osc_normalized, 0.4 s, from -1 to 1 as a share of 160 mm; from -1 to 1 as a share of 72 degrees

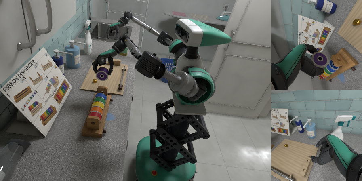R 553 -413 1114, -1 64 -77, 100 1 0, 22, tips 15 21 125, 15 73 125, 6 43 74, -10 40 66, -21 39 60. L 529 82 1110, 0 62 -78, -100 0 0, 62, tips 15 -9 125, 24 -87 125, 7 -85 125, -10 -43 56, -22 -42 51. Base. Camera 366 1059 1725, -3 -81 -59, -99 -5 13

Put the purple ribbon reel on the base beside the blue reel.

[0.000, 0.000, 0.000, 0.000, 0.000, 0.000, 0.53, 0.000, 0.000, 0.000, 0.000, 0.000, 0.000, 0.000, 0.000, 0.000, 0.000, 0.000, 0.000, 0.000, 0.000, 0.000, -0.031, 0.200, -0.124, 0.157, 0.000, 0.000, 0.02, -0.008, 0.035, 0.009, -0.001, -0.015, 0.000, -0.005, -0.007, 0.000, 0.000, 0.000, 0.000, 0.000, 0.000, 0.000, 0.000, 0.000, 0.000]
